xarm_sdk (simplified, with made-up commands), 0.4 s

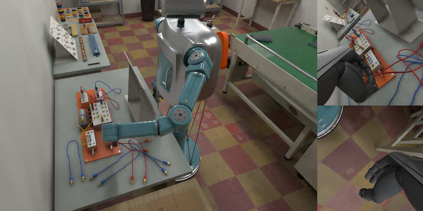R -21 -415 523, -68 -22 -70, 73 -11 -67, 25, tips 15 27 124, 21 67 125, 4 67 126. L 496 302 960, 0 0 -100, 0 100 0, 0, tips 18 -39 106, 19 -52 109, 6 -44 64. Base. Camera 533 984 1795, -27 -70 -67, -94 34 2
right.set_servo_cartesian([-21.5, -415.5, 523.2, -136.1, 13.7, 94.2])
right.set_gripper_position(221)
right.move_thumb(15.1, 26.8, 124.1)
right.move_index(21.1, 66.5, 125.2)
right.move_middle(4.2, 67.2, 125.6)
left.set_servo_cartesian([496.3, 302.0, 959.6, 179.7, 0.1, -180.0])
left.set_gripper_position(0)
left.move_thumb(17.8, -39.0, 106.5)
left.move_index(19.4, -51.9, 108.5)
left.move_middle(6.5, -44.1, 64.4)
base.move(0.0, 0.0, 0.0)

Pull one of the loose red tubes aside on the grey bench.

right.set_servo_cartesian([-21.6, -415.2, 523.4, -136.1, 13.7, 94.2])
right.set_gripper_position(224)
right.move_thumb(15.2, 26.7, 124.2)
right.move_index(21.0, 66.7, 125.3)
right.move_middle(4.2, 67.4, 125.0)
left.set_servo_cartesian([497.1, 305.2, 1017.7, 179.8, 0.0, -180.0])
left.move_thumb(17.7, -43.3, 104.1)
left.move_index(20.2, -47.2, 105.2)
left.move_middle(6.5, -44.2, 64.3)
